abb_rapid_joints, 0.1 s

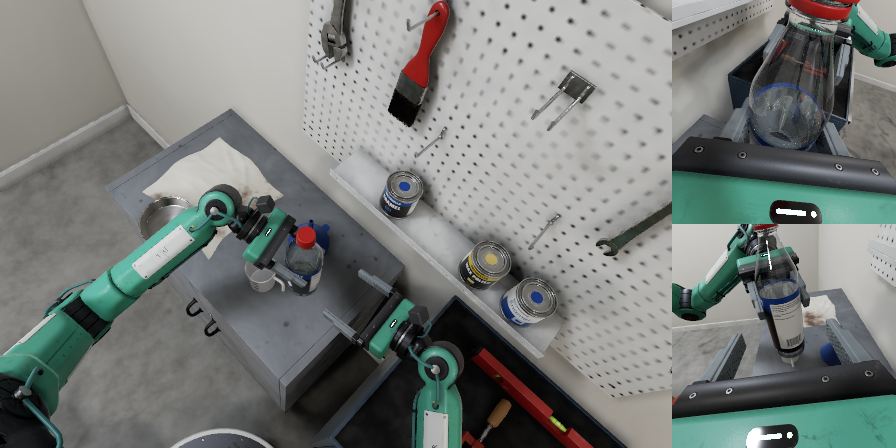R joints 37 13 -40 93 -84 60 -57, 568 109 301, -7 98 -20, 100 8 2, 96. L joints 14 31 -2 110 -88 75 -51, 560 205 290, 28 -90 -34, -95 -30 -1, 66. Torso joints 863. Camera 306 2 1090, 40 26 -88, 69 -71 11
T_ROB_R: MoveAbsJ [37.1,13.2,-40.3,92.8,-84.2,59.7,-56.8], vmax, fine, tool0;
T_ROB_R: g_MoveTo 96.0;
T_ROB_L: MoveAbsJ [14.1,31.1,-2.1,109.7,-87.7,75.1,-51.3], vmax, fine, tool0;
T_ROB_L: g_MoveTo 65.8;
Set_torso [862.7];

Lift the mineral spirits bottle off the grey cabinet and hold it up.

T_ROB_R: MoveAbsJ [36.0,11.1,-41.1,88.9,-82.7,60.0,-61.4], vmax, fine, tool0;
T_ROB_L: MoveAbsJ [14.1,31.1,-2.1,109.8,-87.6,75.1,-51.2], vmax, fine, tool0;
T_ROB_L: g_MoveTo 62.5;
